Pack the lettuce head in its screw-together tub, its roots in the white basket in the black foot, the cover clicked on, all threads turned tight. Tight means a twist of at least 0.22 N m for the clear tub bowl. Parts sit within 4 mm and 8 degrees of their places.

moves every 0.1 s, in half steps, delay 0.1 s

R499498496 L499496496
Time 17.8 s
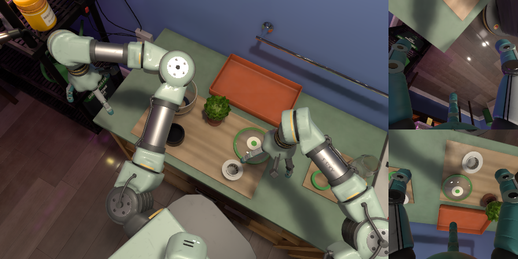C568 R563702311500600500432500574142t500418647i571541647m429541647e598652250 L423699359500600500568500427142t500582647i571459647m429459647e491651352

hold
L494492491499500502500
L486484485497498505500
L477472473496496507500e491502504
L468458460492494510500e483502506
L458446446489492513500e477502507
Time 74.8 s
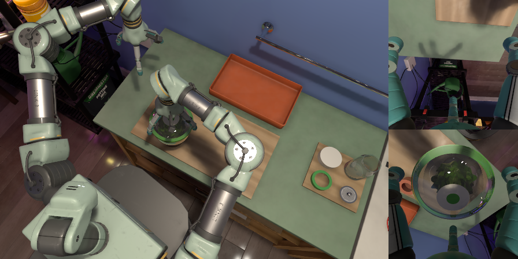C568 R484717348500600500407500538142t500410642i577544642m422545642e534660298 L454706410500600500510500400142t500591641i579455641m421455642e395650369

hold
hold
Rt500509504i493497504m508496504
Rt500513504i490495504m511494504
hold
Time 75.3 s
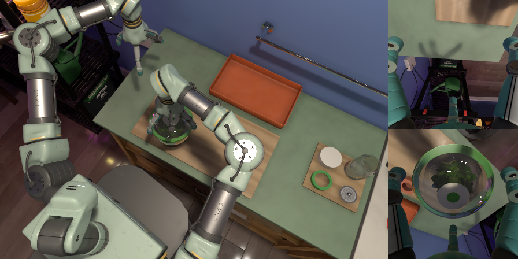C568 R484717348500600500407500538142t500415645i574543644m426543644e534660298 L454706410500600500510500400142t500591641i579455641m421455642e395650369

Rt500506501i492495501m507496501
Ri494496501m505497501
Rt500502500i495497500m505497500
Ri497498500
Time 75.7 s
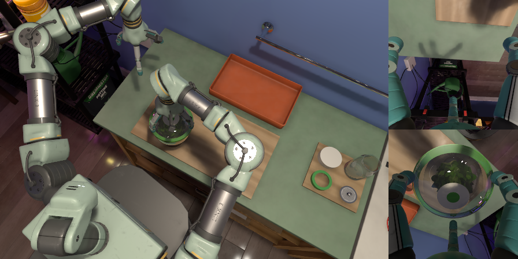C568 R484717348500600500407500538132t500424647i563537646m437537647e534660298 L454706410500600500510500400142t500591641i579455641m421455642e395650369

Rt500503500
Rt500504500
Rt500501501i497498501m503499501
R500500496t500502500i500500501m499500500
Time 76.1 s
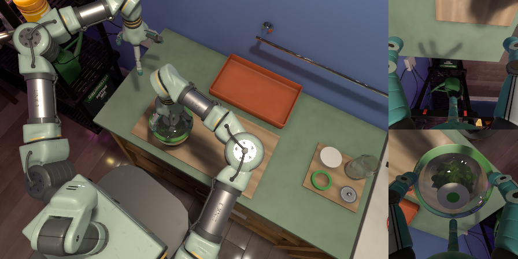C568 R484717348500600500407500538126t500428647i562535646m439535646e534660298 L454706410500600500510500400142t500591641i579455641m421455642e395650369

R502508496t500501500i500501500m499500500
R502514496i501501500
R502518496
R500520498
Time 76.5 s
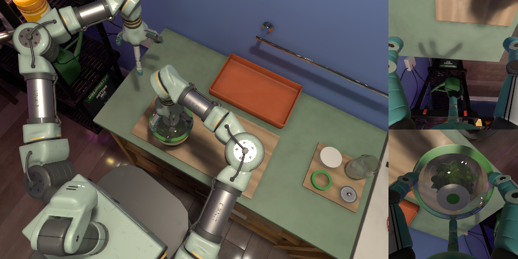C568 R484718348500600500407500538127t500429647i562536647m438535647e535661298 L454706409500600500510500400142t500591641i579455641m421455642e395650369

R500524498 L500498498
R500526498i500499500m501500500
hold
R502518498i499499500
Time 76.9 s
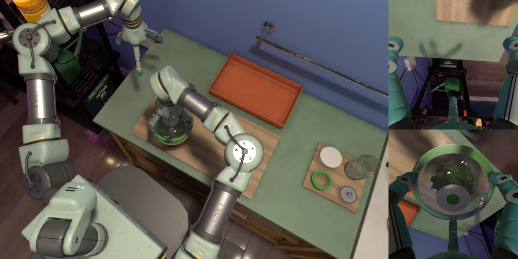C568 R484719348500600501407500538128t500428646i563536646m438536646e535662298 L453706409500600500510500400142t500591641i579455641m421455642e396651369

R502510496t500502501m501500501
R502498496i498498501
R500488496t500504501m502498502
R500484496t500504501i498497502
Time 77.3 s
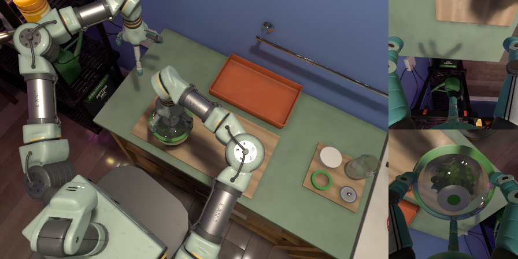C568 R485718348499600501407499538129t500427646i562537646m438537646e535661298 L454707410500600500510500400142t500591641i579455641m421455642e396651369

Rt500504500
Rt500504500i498498501
Rt500501500i497499500m501499500
Rt500498500i500501500m499500499
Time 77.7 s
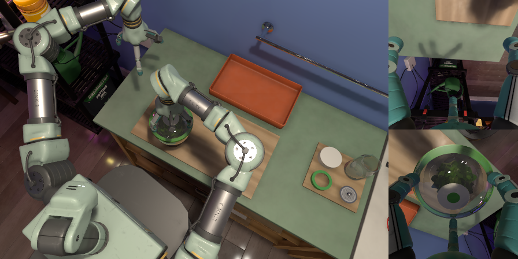C568 R484717348500600500407500538122t500432647i560534647m440535647e535660298 L453706410500600500510500400142t500591641i579455641m421455642e395650369

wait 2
Rt500491500i508504500m492505500
Rt500485498i515508497m486509497
Rt500485496i515509494m485509495
Rt500487495i510506495
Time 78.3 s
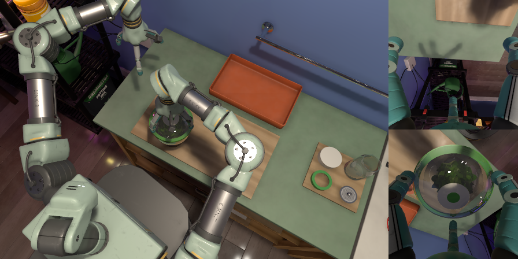C568 R484717348500600500407500538142t500418646i571541646m429541645e534660298 L453706410500600500510500400142t500591641i579455641m421455642e395650369

hold
Rt500497498
hold
hold
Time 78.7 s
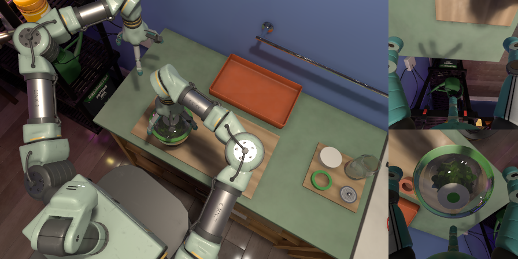C568 R484717348500600500407500538142t500409641i578545642m422545642e534660298 L453706410500600500510500400142t500591641i579455641m421455642e395650369

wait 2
R500506496
R500522496
R500536498
R502542498
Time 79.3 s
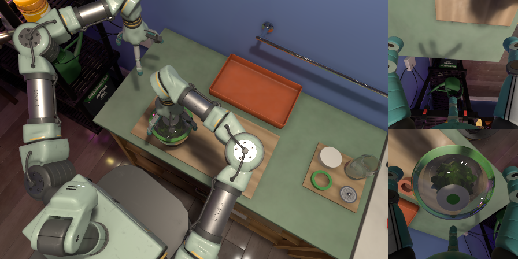C568 R484720348500600500407500538142t500409641i578545642m422545642e535662298 L453706410500600500510500400142t500591641i579455641m421455642e395650369

R502538498
R500524496
hold
hold
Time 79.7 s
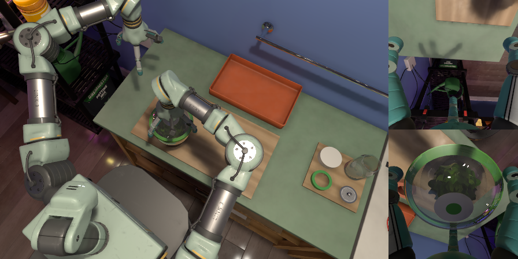C568 R484725348500600500407500538142t500409641i578545642m422545642e535665299 L454706410500600500510500400142t500591641i579455641m421455642e395650369

hold
hold
Rt500507504i495497503m504497503
hold
Rm504497503
